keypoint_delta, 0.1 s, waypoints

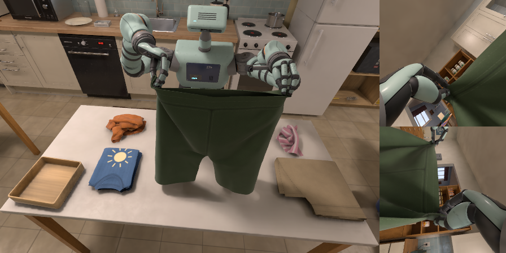R -79 275 439, -6 65 -76, 78 -44 -44, 0, tips 13 33 105, 18 44 105, 5 45 106. L 246 273 414, -7 50 -86, 4 87 50, 0, tips 13 -39 102, 19 -47 106, 2 -44 104. Base. Camera 1610, 2 70 72, 100 -2 0

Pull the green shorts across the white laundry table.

R499498500502501502502502502t505535479i497478488m500488493 L500499499500502502500502502t504474484i497523487m502509495 B500500500
